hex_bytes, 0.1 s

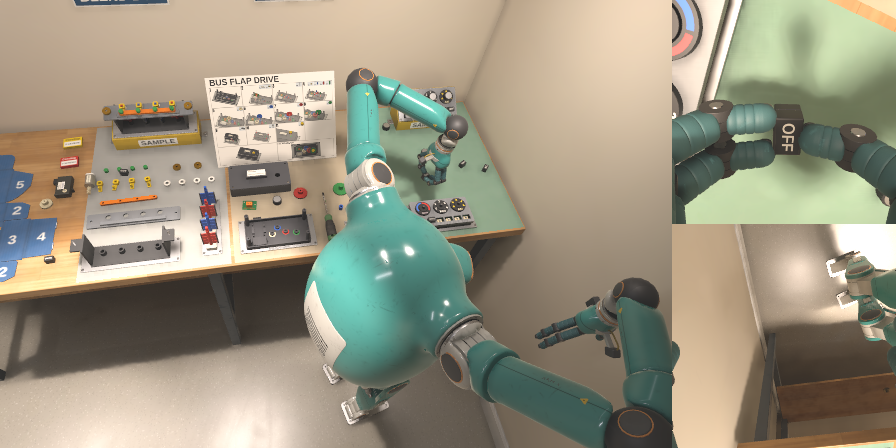R 634 972 351, 0 100 0, -100 0 -9, 126, tips 0 -75 146, 12 74 147, -12 74 147. L 393 1129 952, -12 99 1, -48 -7 87, 12, tips 0 17 130, 12 -12 130, -12 -12 130. Base. Camera 1217, 7 83 55, 100 -8 0

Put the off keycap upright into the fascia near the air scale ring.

8008008008008008000008008008008008008008008008007C07597D87F87FC854FFF800800800800800800800800800800800800
